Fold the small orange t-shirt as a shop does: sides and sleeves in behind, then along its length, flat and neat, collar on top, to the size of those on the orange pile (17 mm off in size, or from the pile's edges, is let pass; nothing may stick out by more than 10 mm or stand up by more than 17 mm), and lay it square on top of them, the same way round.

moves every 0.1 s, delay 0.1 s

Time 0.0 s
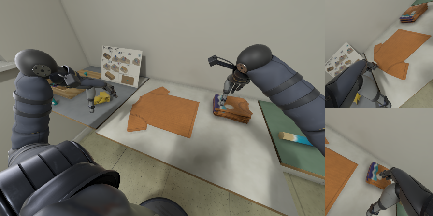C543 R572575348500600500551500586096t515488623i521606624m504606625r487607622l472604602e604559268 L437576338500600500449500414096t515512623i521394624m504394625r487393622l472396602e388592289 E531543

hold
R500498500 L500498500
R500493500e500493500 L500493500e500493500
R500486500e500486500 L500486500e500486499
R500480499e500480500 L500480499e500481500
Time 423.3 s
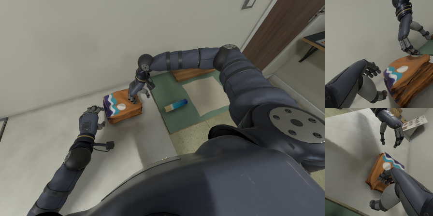C560 R471628337520598507408521466062t515508625i521585625m504585625r488586621l473588609e561565340 L424624307491579561511561422052t515487624i521419625m504419626r488419622l472417610e402610184 E475560

R495496509 L494493506491511499500
R494497510 L495494507491512499500t500501500i500499500l500499500
R494497511 L495494507491512500500
R493496512 L494494507491512501500m500499500r500499500
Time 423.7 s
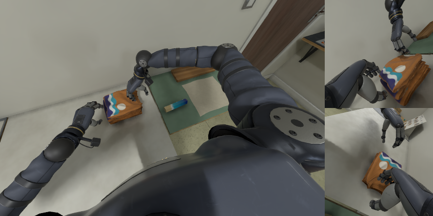C560 R468626341520598507408521466062t515508625i521585625m504585625r488586621l473588609e558564341 L422622310503588548494548413054t515488624i521418625m504419625r488418622l472415610e381591194 E475560

R492497513 L494495508491512501500
R493498513 L494496509491512501500t500501500i500499500r500499500
R493498512 L495496509490512501500
R493498511 L495496510490513502500m500499500r500499500l501499500
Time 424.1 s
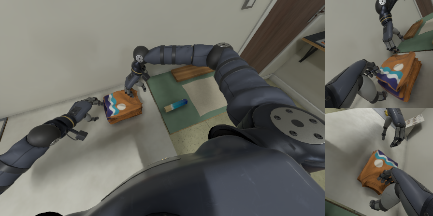C560 R465625346520598507408521466062t515508625i521585625m504585625r488586621l473588609e555564341 L420620313508593536479537409055t515488624i521418625m504418625r488417622l472415610e374582201 E475560

R494499510 L495496512491513502500
R495500510 L496497513491513503500t500501500i500499500r500499500
R495500509 L496498514491513504500
R495500508 L497498515492513504500t500501500m500499500r500499500l500499500
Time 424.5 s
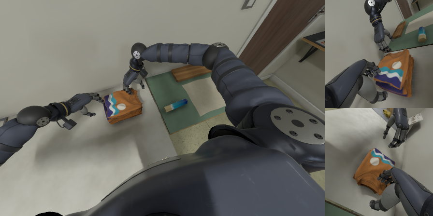C560 R463625351520598507408521466062t515508625i521585625m504585625r488586621l473588609e551564341 L417619318509598520459522411057t515489624i521417625m504417625r488416622l473414610e371575212 E475560

R495500508 L497498516492514504500
R495500508 L497498516491514505500t501501500i500499500r500499500
R495501508 L498499518492514506500
R495501508 L498500519492514507500t500501500i500499500m500499500r500499500
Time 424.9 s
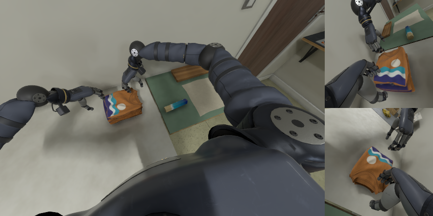C560 R460625354520598507408521466062t515508625i521585625m504585625r488586621l473588609e548564341 L416619324505600506440508420058t515490624i521416625m504416625r487415622l473413610e372575226 E475560

R496501508 L498500520493514507500t500501500
R496501507 L499500520493514508500t500501500i500499500l500499500
R496501507 L500501519493513508500
R496501507 L500501519495513507500t500501500m500499500r500499500
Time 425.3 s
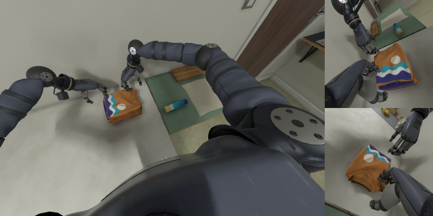C560 R458625358520598507408521466062t515508625i521585625m504585625r488586621l473588609e544565341 L415619332494600494424492435060t515491624i521415625m504416625r487415622l473412610e377573243 E475560

R496501505 L500501517496511506500
R497501503 L500501513497509506500
R498501502 L500500508498506504500
R499500501 L500500505499503503500
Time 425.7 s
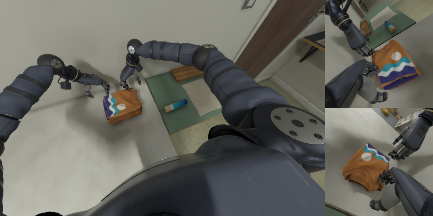C560 R457626360520598507408521466062t515508625i521585625m504585625r488586621l473588609e542565340 L414620339484598490416481449061t515491624i521415625m503415625r487414622l473412610e383571256 E475560

Le501495504
hold
R500500500 L500499500500500500500
hold
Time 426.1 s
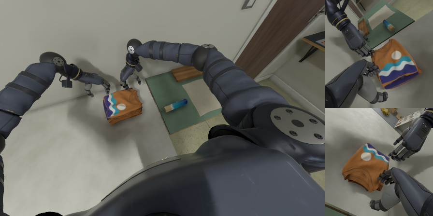C560 R456626360520598507408521466062t515508625i521585625m504585625r488586621l473588609e541565340 L414620340482598489416479450061t515491624i521415625m503415625r487414622l473412610e385569259 E475560

hold
R501501500 L501501500
R501502500 L503501500
R501503499 L505502500
R501504499 L507504500
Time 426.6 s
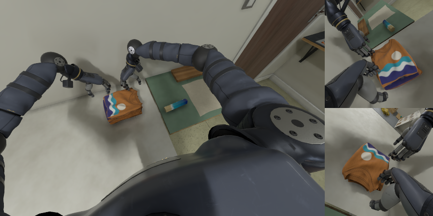C560 R457626360520598507408521466062t515508625i521585625m504585625r488586621l473588609e541565340 L415620340482598489416479450061t515491624i521415625m503415625r487414622l473412610e385569259 E475560

R502506499 L509505500
R502507499 L509505500
R501507499 L508506500
R501507499 L507507500
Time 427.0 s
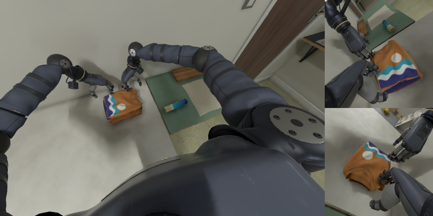C560 R457629360520598507408521466062t515508625i521585625m504585625r488586621l473588609e542567340 L419623340482598489416479450061t515491624i521415625m503415625r487414622l473412610e386571260 E475560

R501507499 L506507500
R501507499 L504507500
R501507500 L503508500
R501507500 L502509500
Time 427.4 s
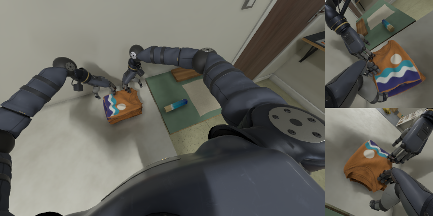C560 R458632359520598507408521466062t515508625i521585625m504585625r488586621l473588609e542568340 L421625340482598489416479450061t515491624i521415625m503415625r487414622l473412610e387572260 E475560

R501507500 L502509500
R500507500 L501509500
R500505500 L501510499
L501511499
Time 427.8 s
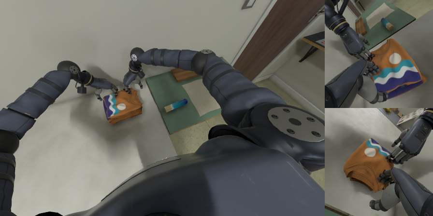C560 R458635359520598507408521466062t515508625i521585625m504585625r488586621l473588609e542570339 L421630340482598489416479450061t515491624i521415625m503415625r487414622l473412610e387574260 E475560

L500510500
L500508500
L500506500
L500504500i499499500
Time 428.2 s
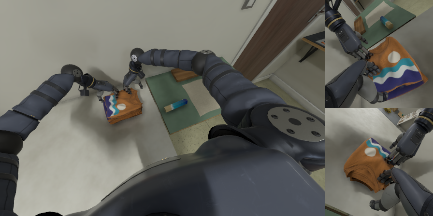C560 R458636359520598507408521466062t515508625i521585625m504585625r488586621l473588609e542570339 L421634340482598489416479450061t515491624i521415625m503415625r487414622l473412610e388576260 E475560

hold
L501501499
hold
hold
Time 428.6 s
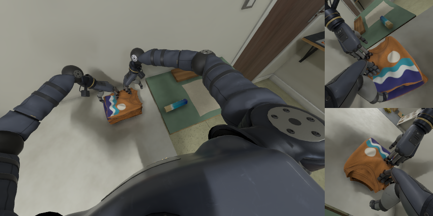C560 R458636359520598507408521466062t515508625i521585625m504585625r488586621l473588609e542570339 L422634340482598490416479450061t515492624i520415625m503415625r487414622l473412610e388577260 E475560

Li501499500
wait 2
R500501500 L499501500
R500502500 L498502500
R500502500 L498502500
R500501501 L497502499i500499501m501500500
R499501501 L496502499
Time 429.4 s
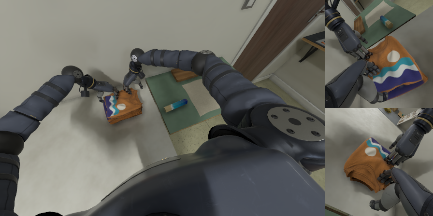C560 R458636360520598507408521466062t515508625i521585625m504585625r488586621l473588609e542570339 L421635340482598490416479450062t515492624i521415625m504415625r487414622l473412610e388577260 E475560

R499501501 L495502499
L494502499
R500501501 L494502499
R499501501 L494501499i500500499
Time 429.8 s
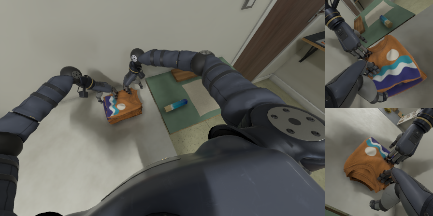C560 R457636360520598507408521466062t515508625i521585625m504585625r488586621l473588609e541570339 L419635340482598490416479450062t515492624i521414626m504415625r487414622l473412610e388577259 E475560

R499501502 L493501499i500501499
L492501499m499500500
R499501501 L493501499
R499501501i500499500 L493500498i500501500
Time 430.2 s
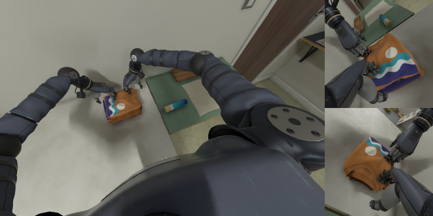C560 R457636360519598507408521466062t515508625i521586625m504585625r488586621l473588609e541570339 L416635339482598490416479450062t515492624i521414625m504414625r487414622l473412610e387577258 E475560

L495500499
R500500501m500501500 L497501500i500501500
L498501500
hold
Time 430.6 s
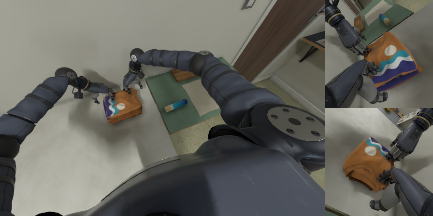C560 R457636361519598507408521466062t515508625i521585625m504585625r488586621l473588609e540570339 L414636339482598490416479450062t515492624i521414625m504414625r487414622l473412610e386577257 E475560

hold
Ri499499500
Li500502501
Lm501500500
Rm500501500
R499500500
L499499501m500501500
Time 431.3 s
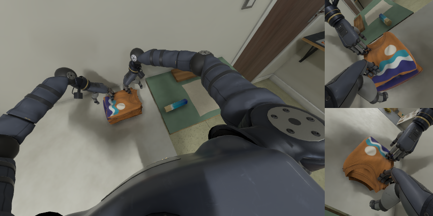C560 R457636361519598507408521466062t515508625i521585625m504585625r488586621l473588609e540570339 L414636339482598490416479450062t515492624i521415626m504414625r487414622l473412610e386577257 E475560

R498499501 L498499501i500501499
R498498501 L497499501
R498499501 L497500502
R497500501i501500500 L497500502i500499500
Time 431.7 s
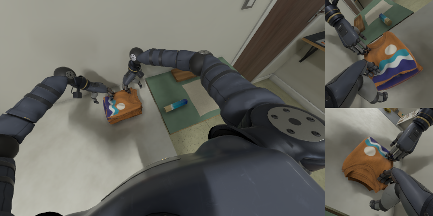C560 R456636361520598507408521466062t515508625i520585625m504586625r488586621l473588609e540570339 L413635339482598490416479450061t515492624i521416625m504415625r487414622l473412610e386577257 E475560

R497500501 L497500502
R497500501m500499500 L497500502
R497500501 L497500501i500499500
R497500501 L497500501m499500500
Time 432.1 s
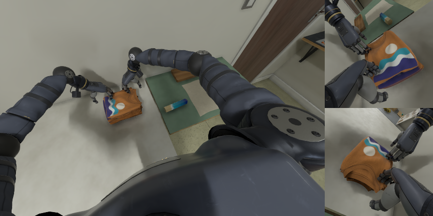C560 R455636361520598507408521466062t515508625i521585625m504585625r488586621l473588609e538570339 L412635340482598490416479450062t515492624i521415625m504415625r487414622l473412610e387577258 E475560

R497500501 L496500502
R497500501m500501500 L497500502
R498500501 L498500501
L498500501
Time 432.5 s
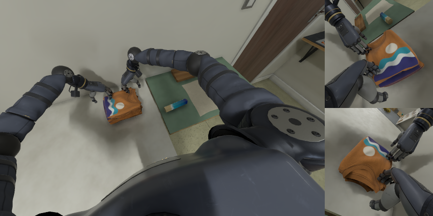C560 R454636362520598507408521466062t515508625i521585625m504585625r488586621l473588609e536570339 L410635340482598489416479450062t515492624i521415625m504414625r487414622l473412610e387576259 E475560

R499500500
hold
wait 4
R500499500 L500499500
R500498500 L500498500
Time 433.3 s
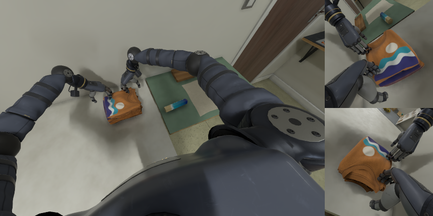C560 R454636362520598507408521466062t515508625i521585625m504585625r488586621l473588609e536570338 L410635341482598489416479450062t515492624i521414625m504414625r487414622l473412610e387576259 E475560

R500496500 L500495500
R500494500 L500493499
R500493500 L500492500e497493500
R501492500 L500491500
